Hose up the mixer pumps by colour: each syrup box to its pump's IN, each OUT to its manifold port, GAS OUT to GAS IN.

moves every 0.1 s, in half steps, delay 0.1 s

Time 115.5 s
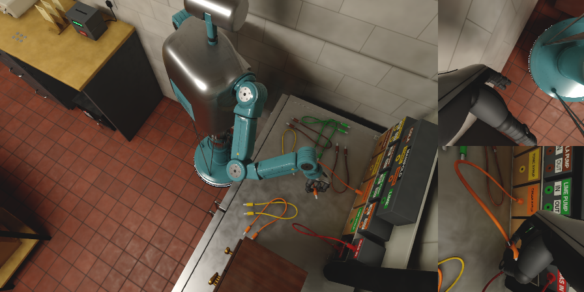C567 R582765307487585449596525516004t518534606i518559607m506546563e510756330 L465906498440566454456425450096t515512623i521394624m504394625e457788501

R538472489500466510500t501509496i502490495
R538476489500466510500t501511495i503489494
R540478487500466510500t501512494i502487492
R541482486497466510500t501514493i501486491
R541486486497466510500
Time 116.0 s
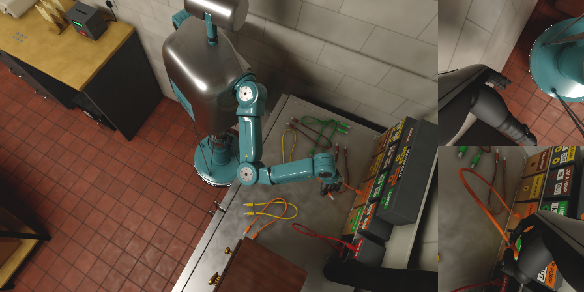C567 R593758304495584446583534545003t518534605i519559607m506546563e521746324 L465906498440566454456425450096t515512623i521394624m504394625e457788501

R541492486497466510500
R541496486496466509500t502513494
R542502484493466510500
R540508483493466510500t503509497i496490494
R540518483493466510500t503504499i496494496
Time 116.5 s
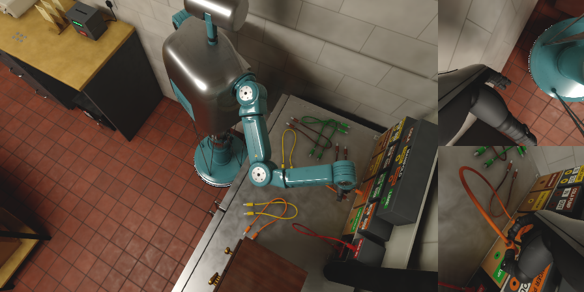C567 R605757300505582442561543566002t516535605i524558607m506546563e531738322 L465906498440566454456425450096t515512623i521394624m504394625e457788501

R540526483494468508500i497494496
R539536482495474506500t502506497i501493496e535494507
R533540483496480505500t501508496i501492495e531500509
R520528490t501510495i502490494
Rt500511495i502489494
